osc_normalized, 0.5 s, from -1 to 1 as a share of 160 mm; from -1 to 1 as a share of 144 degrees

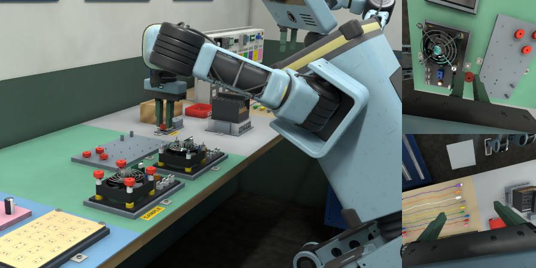R 376 -480 273, 0 0 -100, 0 100 0, 110. L 504 198 108, 1 0 -100, 100 -1 1, 19. Base. Camera -185 1335 470, 43 -86 -28, -89 -46 4

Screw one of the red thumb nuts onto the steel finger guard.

[0.000, 0.000, 0.000, 0.000, 0.000, 0.000, -1.00, -0.203, -0.016, -0.062, -0.001, -0.001, -0.017, 1.00, 0.000, 0.000, 0.000]
